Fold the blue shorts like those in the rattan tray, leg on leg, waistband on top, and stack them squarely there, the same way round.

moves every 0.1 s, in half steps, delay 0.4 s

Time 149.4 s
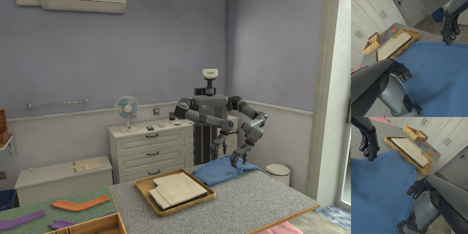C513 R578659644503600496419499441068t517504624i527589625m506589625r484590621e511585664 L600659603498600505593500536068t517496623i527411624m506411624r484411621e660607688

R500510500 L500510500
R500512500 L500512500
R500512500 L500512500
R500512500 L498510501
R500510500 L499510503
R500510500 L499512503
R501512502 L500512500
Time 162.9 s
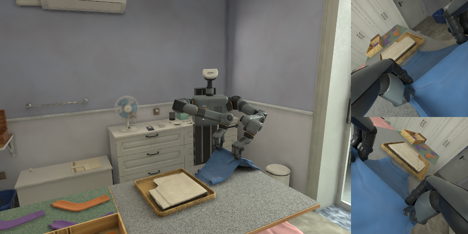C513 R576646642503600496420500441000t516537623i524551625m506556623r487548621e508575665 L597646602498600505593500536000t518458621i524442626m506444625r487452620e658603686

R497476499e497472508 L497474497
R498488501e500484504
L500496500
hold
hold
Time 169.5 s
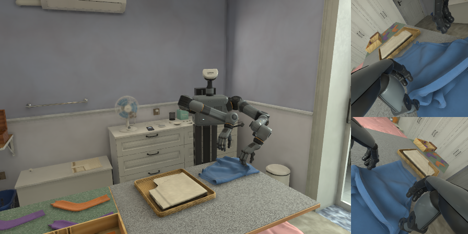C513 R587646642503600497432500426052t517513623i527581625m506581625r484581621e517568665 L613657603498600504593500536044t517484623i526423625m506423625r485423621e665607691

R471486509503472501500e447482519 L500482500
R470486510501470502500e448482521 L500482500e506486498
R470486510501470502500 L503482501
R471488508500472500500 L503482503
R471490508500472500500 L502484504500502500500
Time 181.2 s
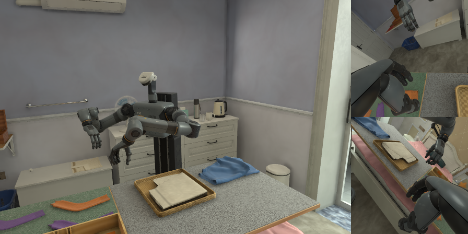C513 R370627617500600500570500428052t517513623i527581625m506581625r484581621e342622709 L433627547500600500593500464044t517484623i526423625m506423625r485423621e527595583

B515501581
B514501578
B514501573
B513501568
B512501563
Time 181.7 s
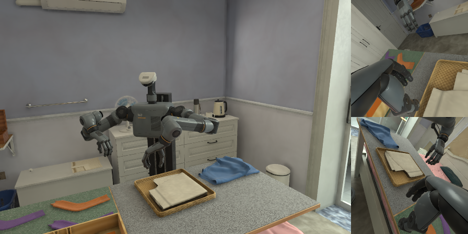C513 R396627583500600500588500453052t517513623i527581625m506581625r484581621e341622663 L477628536500600499600500494044t517484623i526423625m506423625r485423621e556595600

B511501557
L498498501 B510501550
R498498501 B509501543
B507501536
L497500499 B505501528
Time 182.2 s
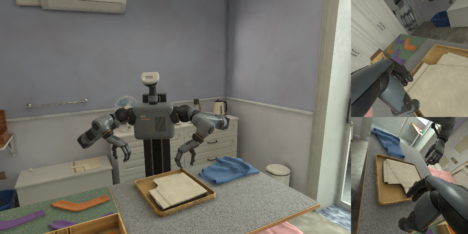C513 R426627562500600500598500478052t517513623i527581625m506581625r484581621e352622625 L517628538500600499598500521044t517484623i526423625m506423625r485423621e576595621

B504501520
R496500502 L498498501500502500500 B503501511
R496500502500502500500 L497498499
hold
hold
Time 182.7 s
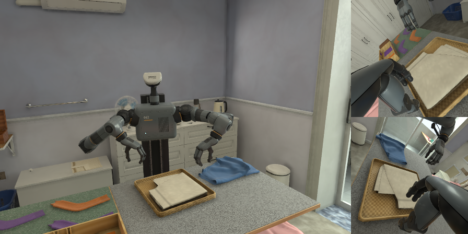C513 R445627554500600500600500494052t517513623i527581625m506581625r484581621e362622604 L539628544500600499593500536044t517484623i526423625m506423625r485423621e584595635

L499500503
hold
hold
hold
R512500508500498500500t500499500i500501500m500501500r500501500 L503502503t500501501i500499500m500499500r500499500 B500500500
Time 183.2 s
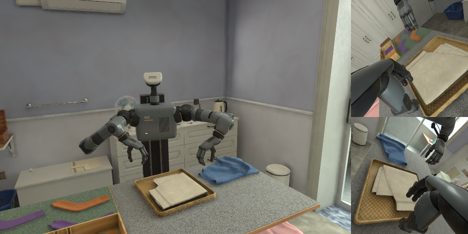C513 R447627553500600500600500495052t517513623i527581625m506581625r484581621e364622602 L541627545500600499593500537044t517484623i526423625m506423625r485423621e585595636

R526500517500496500500t500493500i501507500m500506500r499506500 L508504510
R544500528500492500500t500492500i501508500m500508500r499508500 L514508514t500501500
R558502537500490500500t500493500 L518512518500502500500
R572504544500488500500 L522514521
R580506547500488500500 L522516523
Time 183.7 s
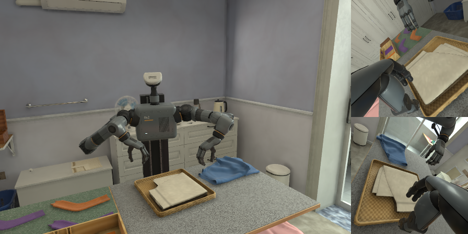C513 R449627554500600500600500496053t517512623i527581625m506582624r484582621e364622601 L541628545500600499593500537045t516484624i526423625m506423625r485422621e585595636

R580508549500488500500 L522518523500502500500
R580510549499486498500 L521520524
R580510549501486497500 L521520524
R580512547501486497500 L519520525502502499500
R578514548500486500500 L518522523
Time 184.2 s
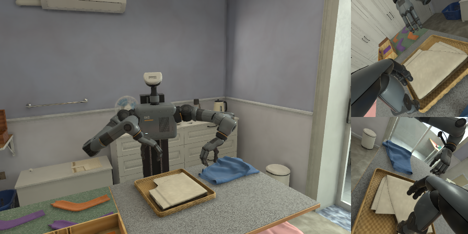C513 R467628565499600500600501506068t517504623i527589625m506589624r484589621e372623595 L547631551500600499593500536046t516485623i526422625m506422625r485422621e588595642

R578514548500486500500 L516524524500502500500
R580514547499488498500 L515522522
R579516546499488498500 L513522521500502500500
R578518544499488498500 L513524521
R581518540501488497500 L511524521503502501500
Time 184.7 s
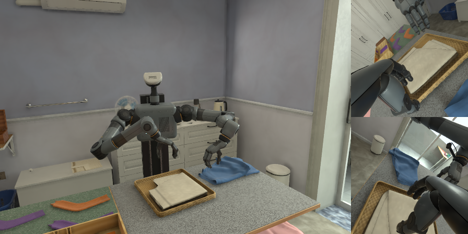C513 R489632578499600500598501519068t517504623i527589625m506589624r484589621e387625587 L552637557500600500594500535046t516485623i526422625m506422625r485422621e590595649

R586520536501488497500 L510526520
R590524530499488498500 L510526520
R592530525499488498500 L508528520503502501500
R591534521499490498500 L506528521
R583538518499490498500 L506530521
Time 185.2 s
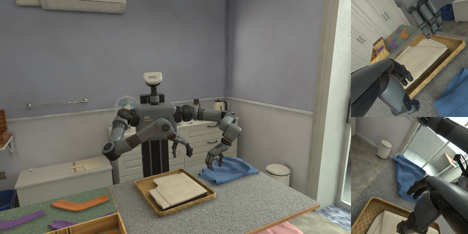C513 R511636590499600500595500530068t517504623i527589625m506589624r484589621e405625582 L555644563500600501594500533046t516485623i526422625m506422625r485422621e591595654

R573542516499490498500e557482503 L504530520502500499500e503494514
R558548511501492497500e542484502 L503528518
R543552506501494497500 L502524514503502501500
R529546503499496498500 L500520511
R520534501499498498500 L500514506
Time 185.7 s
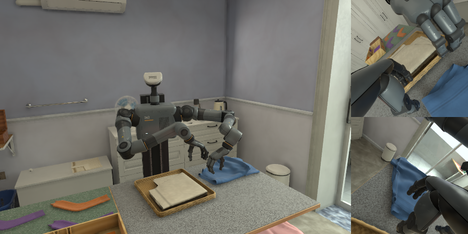C513 R534646596499600500592501540068t517504623i527589625m506589624r484589621e427624582 L558652568499600502595500532046t516485623i526422625m506422625r485422621e592596659

R509518501 L500506504
hold
hold
hold
hold
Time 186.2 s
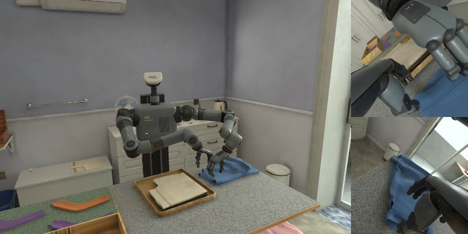C513 R544657598500600500590500544068t517504623i527589625m506589624r484589621e435622584 L558657571499600503595500531046t516485623i526422625m506422625r485422621e592596661

R500504500 L500504500
R500510500 L500510500
R498512501 L500512500
R498510501 L500510500
R497510499 L500510500
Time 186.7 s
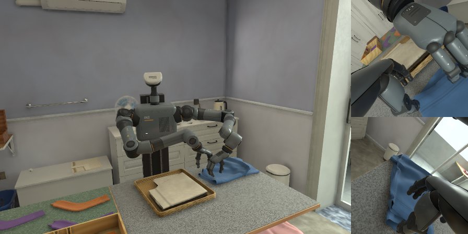C513 R544657598500600500590500544068t517504623i527589625m506589624r484589621e435623585 L558657572499600503595500531046t516485623i526422625m506422625r485422621e592596661

R498512501 L500512500
R500512500 L500512500
R500512500 L500512500
R498512501 L500512500
R498510501 L500512500
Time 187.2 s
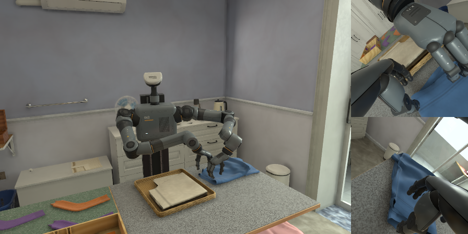C513 R544660598500600500590500544068t517504623i527589625m506589624r484589621e435624585 L558660572499600504595500531046t516485623i526422625m506422625r485422621e592597661

R497510499 L500510500
R499512498 L500510500500498500500
R500512500 L500510500
R501510502 L498512501
R500510500500498500500 L500512500
